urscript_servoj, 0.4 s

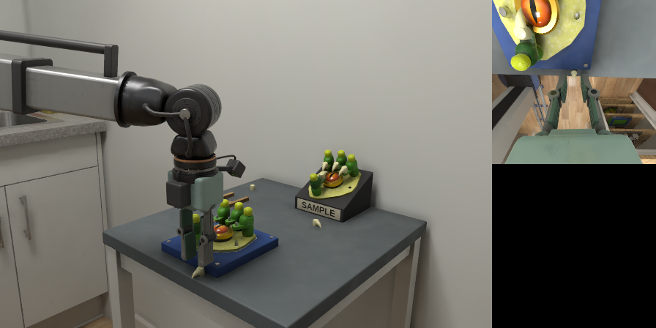R joints 57 84 126 125 0 -84 -62, 431 -596 43, 0 0 -100, 7 -100 0, 24. Torso joints 709. Base. Camera 0 -1083 366, 72 64 -27, 67 -74 1
servoj([1.0030, 1.4597, 0.126, 0.125, 0.0037, -1.4597, -1.0773])
rq_move(191)
set_torso([0.709])
set_base([0.000, 0.000, 0.0000])

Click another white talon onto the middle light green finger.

servoj([1.0022, 1.4418, 0.127, 0.126, 0.0025, -1.4414, -1.0756])
rq_move(205)
